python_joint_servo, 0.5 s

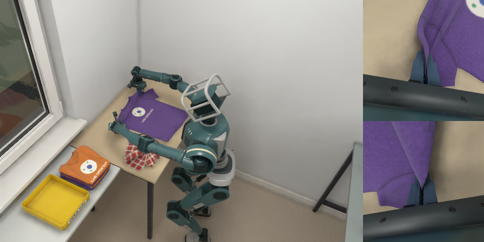R joints 83 49 -84 38 -97 92 -84, 534 -538 26, -10 -4 -99, 95 -31 -9, 3. L joints 91 -12 -125 37 -22 39 117, 600 -174 25, 15 -67 -72, -99 -15 -6, 3. Torso joints 299. Base. Camera 111 1330 1649, 4 -71 -70, -99 -12 7
right.servo_j([1.448, 0.862, -1.463, 0.663, -1.686, 1.609, -1.458])
right.gripper.move(0.003)
left.servo_j([1.583, -0.204, -2.175, 0.647, -0.388, 0.680, 2.047])
left.gripper.move(0.003)
torso.move(0.299)
base.move(0.000, 0.000, 0.000)

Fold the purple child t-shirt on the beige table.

right.servo_j([1.449, 0.853, -1.465, 0.643, -1.685, 1.614, -1.468])
right.gripper.move(0.030)
left.servo_j([1.578, -0.201, -2.170, 0.644, -0.387, 0.680, 2.040])
left.gripper.move(0.030)
